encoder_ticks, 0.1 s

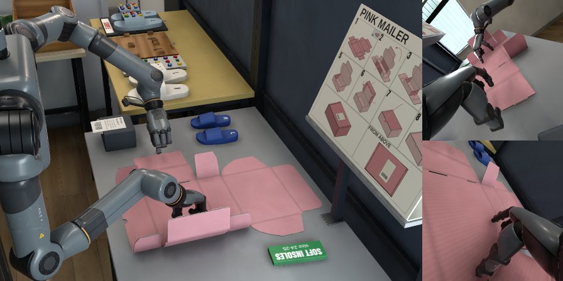R joints -5 13 -34 107 0 -57 2, 475 -73 15, 9 -8 -99, 84 54 3, 72, tips 17 -15 120, 29 103 124, 6 44 75, -13 40 67. L joints 47 75 -77 89 143 -47 -98, 466 280 38, 1 -17 -99, -8 98 -17, 33, tips 17 -12 110, 27 -80 112, 6 -44 75, -13 -40 67. Torso joints 739. Base. Camera 154 -1181 1053, 27 79 -55, 95 -32 1
1986,2193,1656,3265,2045,1401,2073,72,17,-15,120,29,103,124,6,44,75,-13,40,67,2578,2899,1169,3065,3671,1510,938,33,17,-12,110,27,-80,112,6,-44,75,-13,-40,67,739,0,0,2048

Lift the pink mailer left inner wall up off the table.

1982,2191,1654,3240,2040,1420,2076,58,21,-7,122,28,90,127,6,44,75,-13,40,67,2556,2856,1177,3015,3664,1506,918,32,17,-12,109,27,-80,112,6,-44,74,-13,-40,67,738,0,0,2048
